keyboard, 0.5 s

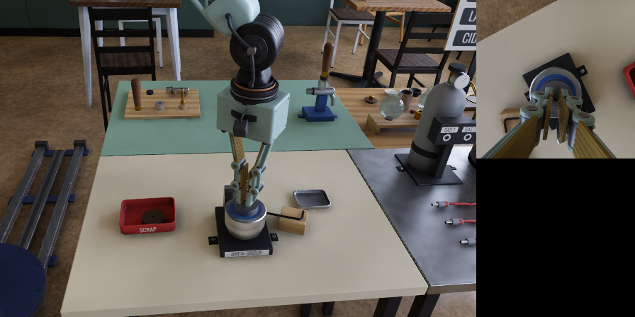R 46 586 750, 0 100 0, -89 0 45, 9. Base. Camera 1484, 3 55 83, 100 -5 0

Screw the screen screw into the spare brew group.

> w1 e14 z15
